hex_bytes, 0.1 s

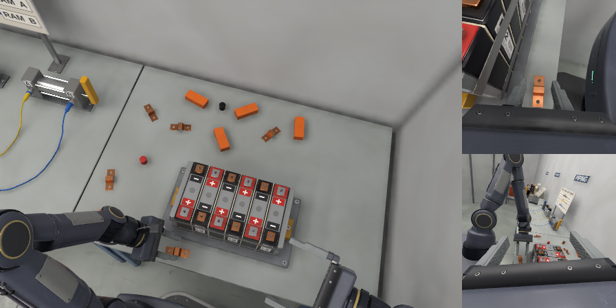R 131 717 95, -88 14 45, 37 -38 85, 110. L -117 1044 202, 66 74 -10, -15 0 -99, 44. Base. Camera 1099, 4 90 43, 100 -4 0

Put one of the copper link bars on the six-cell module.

8008008008008008000007DA803827800800800988800800800
